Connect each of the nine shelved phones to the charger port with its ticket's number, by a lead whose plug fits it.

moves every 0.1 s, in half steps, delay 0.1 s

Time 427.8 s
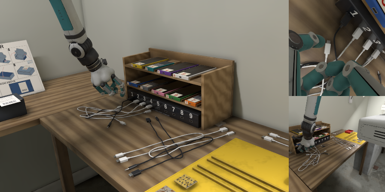C520 R464598530544587522552495415038t500457646i479507590m515522646r512502616l510491614e416452475

R521502466496478486500
R521502466499480490500
R523502467500480491500
R525504464501480494500
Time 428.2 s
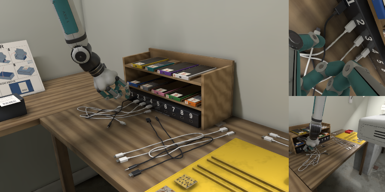C520 R469599524547584526563489423038t500457646i479507590m515522646r512502616l510491614e420452473

R522504464503480495500
R524502465505482496500
R524502465505482498500
R524502465508482502500
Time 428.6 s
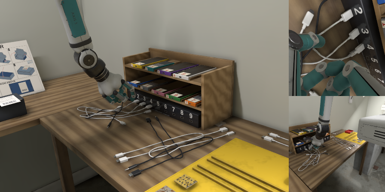C520 R474600517546581535573487433038t500457646i479507590m515522646r512502616l510491614e426452469

R522504464509484505500
R522504464509484505500
R524502465509484505500
R524502465510484506500
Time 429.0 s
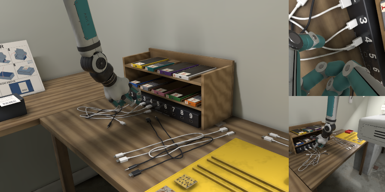C520 R480601510539580545581493442038t500457646i479507590m515522646r512502616l510491614e435453462

R524504465510484508500
R524504465510484508500
R524502465509484509500
R523502467509482509500
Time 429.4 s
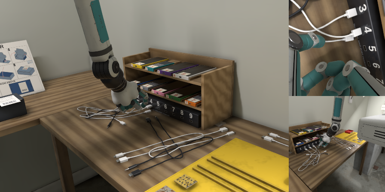C520 R485603503529578555588501452038t500457646i479507590m515522646r512502616l510491614e445455452

R523502467507482508500
R524502465505480507500
R526502466505478507500
R524504465502478508500
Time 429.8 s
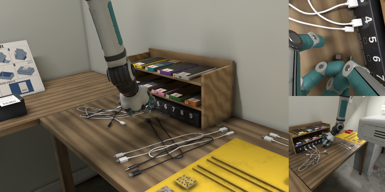C520 R490603496516577562593509464038t500457646i479507590m515522646r512502616l510491614e452458443

R523504467499476506500
R520502472495472504500
R517502477493472505500
R513500480492476502500
